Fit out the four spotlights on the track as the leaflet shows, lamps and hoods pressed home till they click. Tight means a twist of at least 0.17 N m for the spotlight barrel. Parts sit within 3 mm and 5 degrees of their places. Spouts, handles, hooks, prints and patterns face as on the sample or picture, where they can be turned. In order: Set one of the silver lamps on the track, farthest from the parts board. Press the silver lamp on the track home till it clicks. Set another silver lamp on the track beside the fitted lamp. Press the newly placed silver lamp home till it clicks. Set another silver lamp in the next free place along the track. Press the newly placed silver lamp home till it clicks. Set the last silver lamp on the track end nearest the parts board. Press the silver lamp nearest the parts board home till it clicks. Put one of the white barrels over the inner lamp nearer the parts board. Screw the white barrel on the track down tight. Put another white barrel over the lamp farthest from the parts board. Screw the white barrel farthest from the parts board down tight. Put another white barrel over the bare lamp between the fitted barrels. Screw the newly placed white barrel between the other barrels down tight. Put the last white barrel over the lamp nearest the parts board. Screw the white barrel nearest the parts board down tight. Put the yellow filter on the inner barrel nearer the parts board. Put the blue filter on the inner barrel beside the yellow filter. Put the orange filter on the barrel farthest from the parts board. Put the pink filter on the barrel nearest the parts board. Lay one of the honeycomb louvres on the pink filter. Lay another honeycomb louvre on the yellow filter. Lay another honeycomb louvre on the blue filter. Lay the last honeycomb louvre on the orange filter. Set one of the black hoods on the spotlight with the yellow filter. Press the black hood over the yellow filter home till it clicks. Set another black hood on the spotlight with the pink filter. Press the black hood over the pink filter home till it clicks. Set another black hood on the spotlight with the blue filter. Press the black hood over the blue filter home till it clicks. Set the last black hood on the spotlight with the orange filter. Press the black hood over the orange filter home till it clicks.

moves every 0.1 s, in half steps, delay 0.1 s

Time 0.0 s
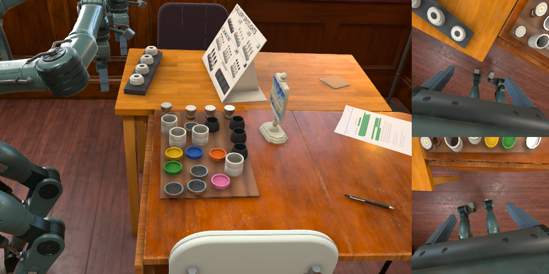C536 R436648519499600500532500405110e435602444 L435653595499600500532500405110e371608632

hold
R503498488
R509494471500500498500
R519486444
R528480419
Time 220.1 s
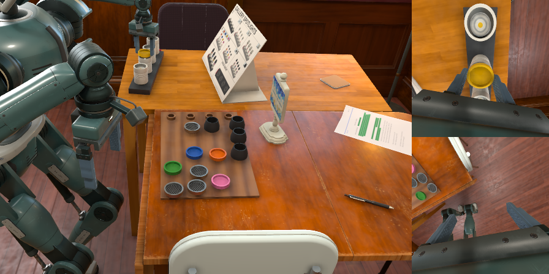C536 R461635407500600500480500402110e399608375 L448685650500600500404500528054e376616635

L502512500
hold
hold
L500500500500500500513
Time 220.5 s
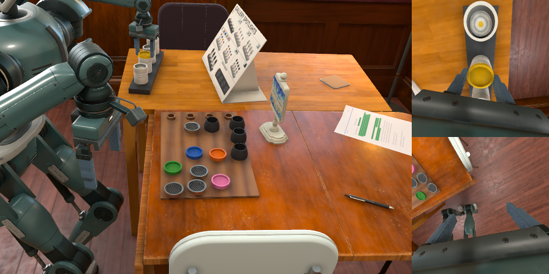C536 R461635407500600500481500402110e399608375 L448686650500600500404500528054e376617635

L500496500
L500482498
L501466492e496500498
L515460464500496500500e504502502
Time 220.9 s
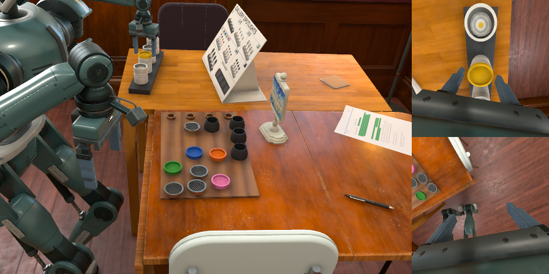C536 R461635407500600500480500402110e399608375 L448682650500600500404500528067e376616635

L528466435500488500500e513504505
L538484410500484500500
L542500395500480500500
L544510391498480500500
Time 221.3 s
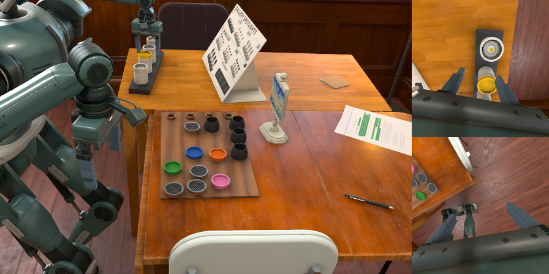C536 R461635407500600500480500402110e399608375 L455678633500600501402500518067e381617636

L546516391498478498500
L544518393498478498500
L544520393498478500500
L544520393498480500500
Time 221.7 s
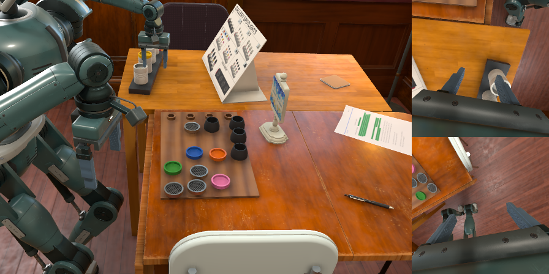C536 R461635407500600500481500402110e399608375 L464682611500600500400500503067e396617639

L544520391500480500500
L544520393500478500500
L544520393498478498500
L544520393498478498500
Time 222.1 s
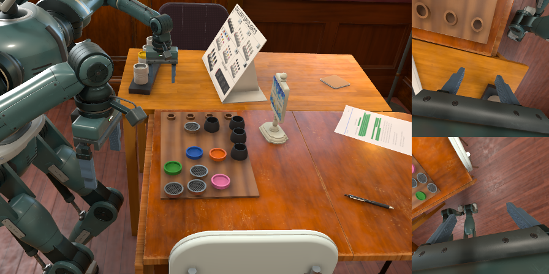C536 R461635407500600500481500402110e399608375 L474686588500600501401500488067e419620638

L542520394498478500500
L544520391498478500500e614520453
L544520393500480500500e609514445
L544518395500480500500
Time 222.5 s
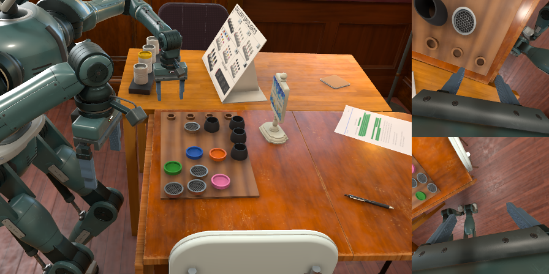C536 R461635407500600500480500402110e399608375 L483690566500600500404500473067e443625628

L542520395498478500500
L542520394498478498500
L542520394500480498500
L542520394500480500500
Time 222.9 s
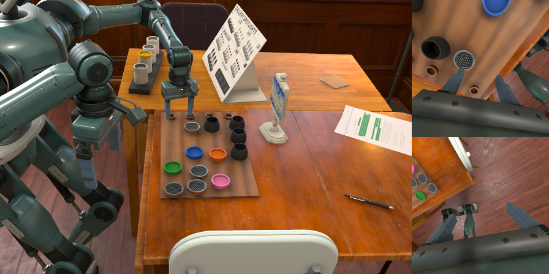C536 R461635408500600500481500402110e399608375 L492695544500600501409500459067e462629611

L544520393498480500500
L542520397498480498500
L539518406500482498500e542512410
L529514427500486500500e529506427
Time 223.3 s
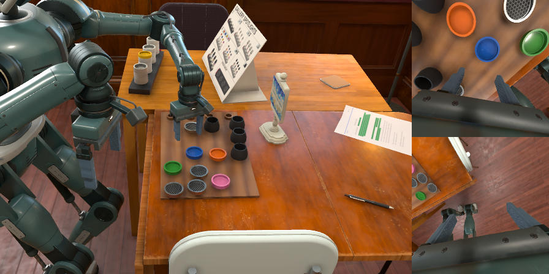C536 R461635407500600500481500402110e399608375 L500699523500600501416500446067e473633591

L521508450498490500500
L510504475
L503500492500498498500
hold
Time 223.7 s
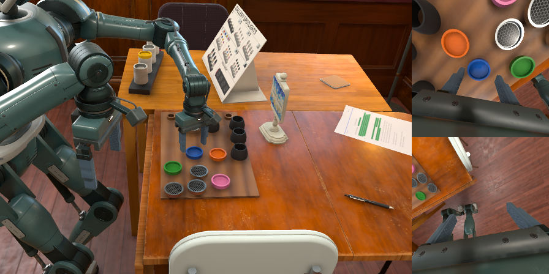C536 R461635407500600500481500402110e399608375 L503700516500600500419500442067e475634584

hold
L506512501
L508526503498500500500
L506534501
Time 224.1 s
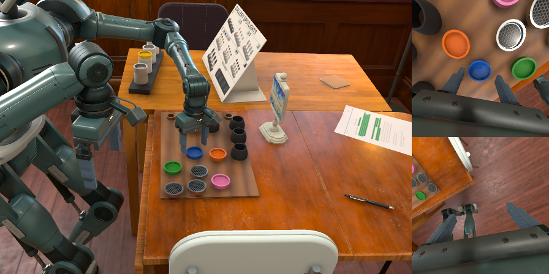C536 R461635407500600500480500402110e399608375 L504702516500600500419500442067e475635584

L502532500
L500520500
hold
hold
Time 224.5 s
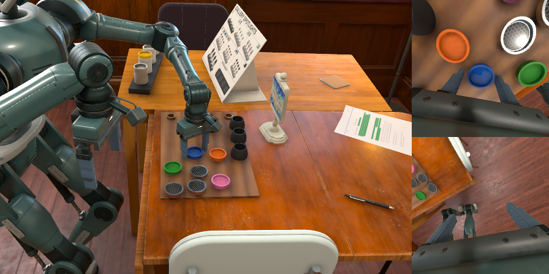C536 R461635407500600500481500402110e399608375 L504707516500600500419500442067e475637583

hold
L500500500500500500484
hold
hold
hold
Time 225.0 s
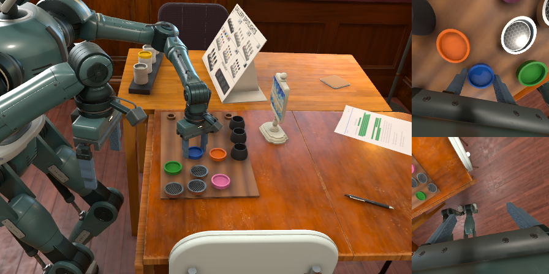C536 R461635407500600500481500402110e399608375 L504707516500600500419500442055e475637583

L500496500500500500494
L500482500
L498462502
L494444517502500500500
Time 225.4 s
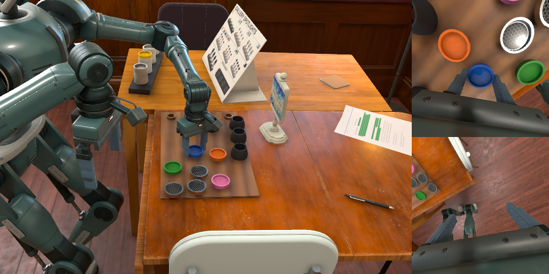C536 R461635407500600500481500402110e399608375 L504703516500600499418500442054e475636584

L489436537
L478450566
L471468591e462474590
L466480604
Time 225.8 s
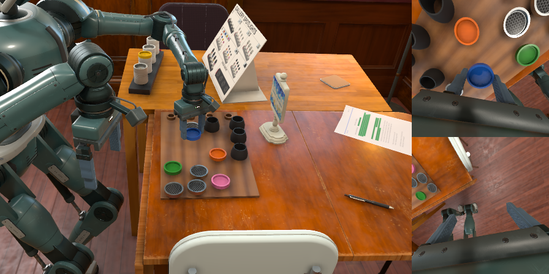C536 R461635407500600500481500402110e399608375 L500693529501600500418501442054e471630597

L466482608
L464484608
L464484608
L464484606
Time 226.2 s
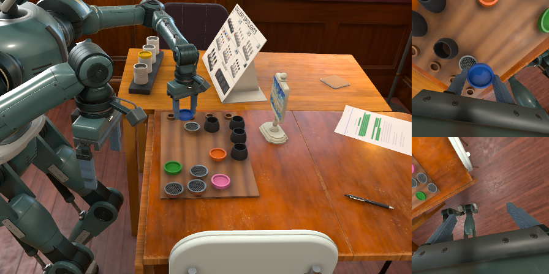C536 R461635407500600500481500402110e399608375 L493689551500600500418500442054e457627616

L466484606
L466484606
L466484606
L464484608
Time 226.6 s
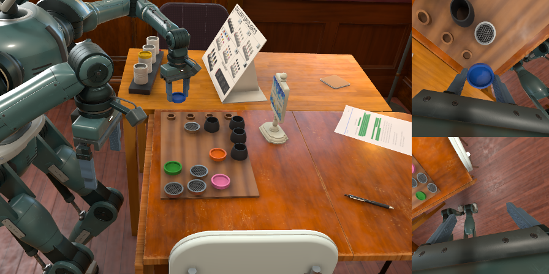C536 R461635407500600500480500402110e399608375 L485685573500600500418500442053e438624631

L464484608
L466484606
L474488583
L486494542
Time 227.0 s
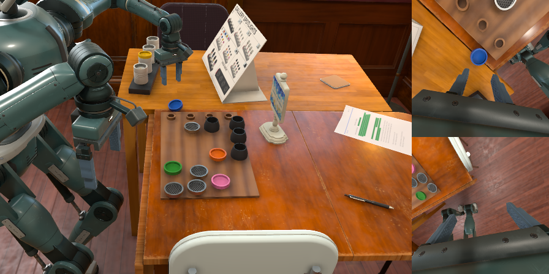C536 R460635408500600500481500402110e399608375 L478682594500600500418500442049e418620638

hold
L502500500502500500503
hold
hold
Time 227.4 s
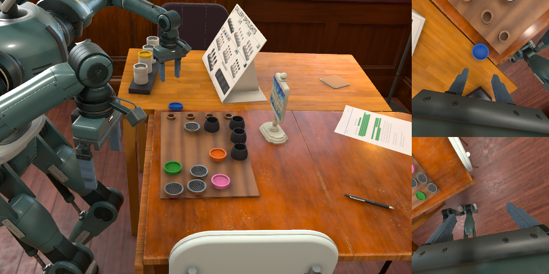C536 R461635407500600500480500402110e399608375 L478682595500600500418501442052e417620638

L504514498496510498515
L508528495494522497500
L511536493492530497500
L511538491491532495500
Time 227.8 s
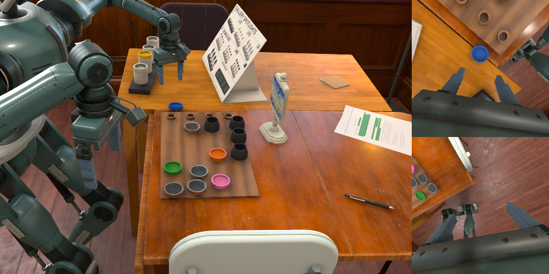C536 R461635407500600500481500402110e399608375 L479687594502600496412500453067e417620638

L511540491491534495500
L511542491492534497500
L511542491490534497500
L511540491490532497500
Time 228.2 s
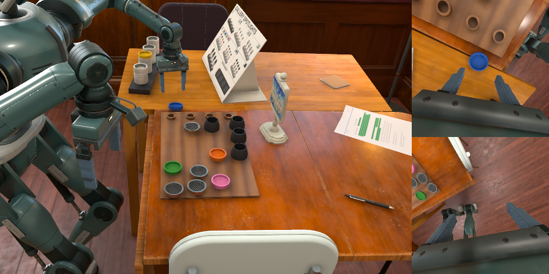C536 R461635407500600500481500402110e399608375 L482695593503599489403500476067e420621637

L509536491490530497500
L509530493492526499500
L506518495
L502506498498504500500
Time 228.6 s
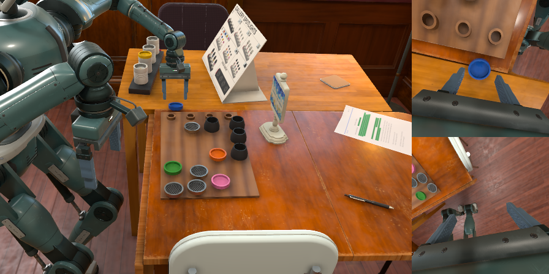C536 R461635407500600500481500402110e399608375 L484701591501599483400500493067e423622637

hold
L500500502500500500500
L500502500
L500514498500502500500
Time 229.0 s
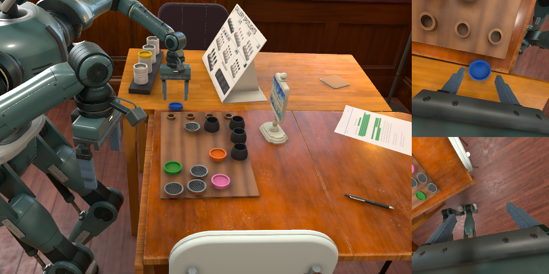C536 R461635407500600500481500402110e399608375 L484702591501598482400500494067e423622637

L500528496498504498500
L502534496498506498500
L502532496498506500500
L502520496
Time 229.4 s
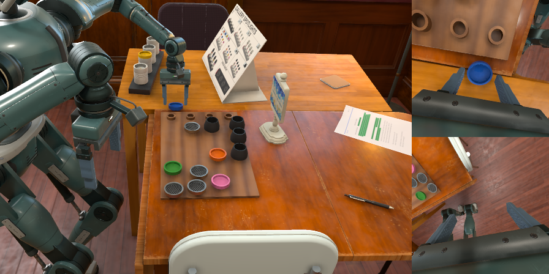C536 R461635407500600500481500402110e399608375 L484708590501598481400500497067e425624636

L500508498498500500500
hold
hold
L500500500500500500483
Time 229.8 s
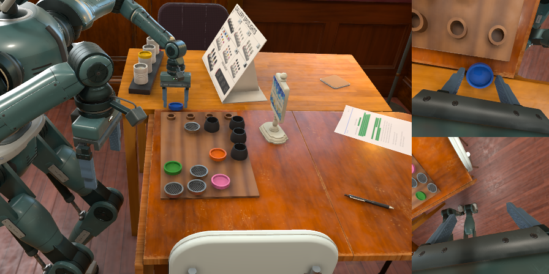C536 R461635407500600500481500402110e399608375 L484709590501598480400500497067e425624636

hold
hold
hold
L500496500
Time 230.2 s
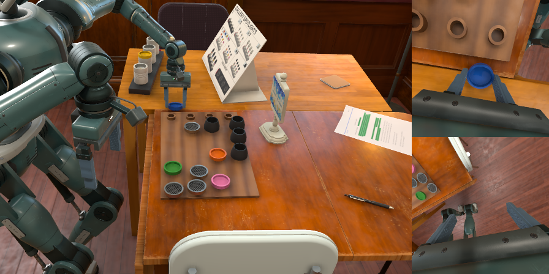C536 R461635407500600500481500402110e399608375 L484709590501598480400500497054e425624636

L500480500
L500462502500500500495
L497440508
L492428519
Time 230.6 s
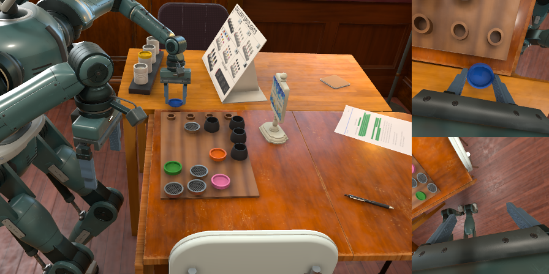C536 R461635407500600500480500402110e399608375 L483702591501598480400500498054e422622637

L482430544504500500500
L468442569506500501500
L460452588506500501500e427482511
L457456597508500501500e420486508
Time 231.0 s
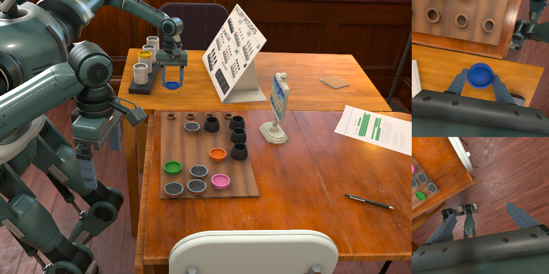C536 R461635407500600500481500402110e399608375 L478689604501599484400500498054e410618639

L457460597508500501500
L455460599508500501500
L455462599508500501500
L455464601508500501500
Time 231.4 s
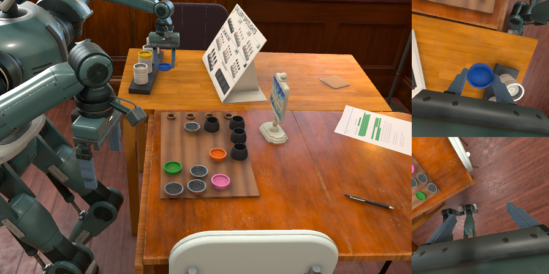C536 R461635407500600500481500402110e399608375 L468680624500599489400500498054e395615639

L455472601508500501500
L453482601510500499500
L454494603510500501500e461496492
L454502605508500501500e469500493
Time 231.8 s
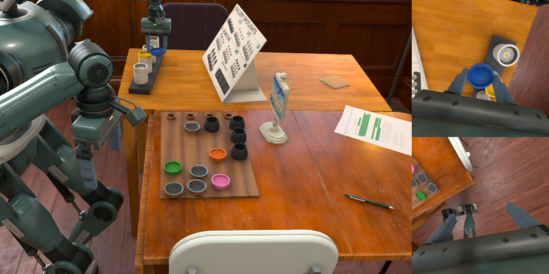C536 R461635407500600500480500402110e399608375 L459676645500600495400500498054e385613637

L455506601508500501500e477500494
L459508592508500499500e484498496
L466508570506500499500
L479506548504500502500
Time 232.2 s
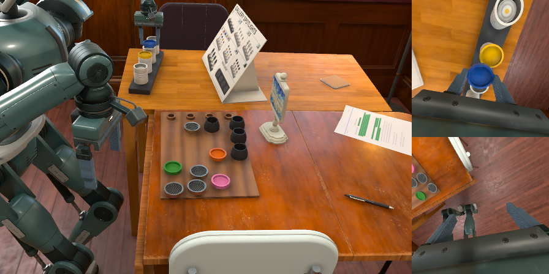C536 R461635407500600500480500402110e399608375 L450678663501600499400500498054e382613636

L490504525
L497502508502500500500
hold
hold
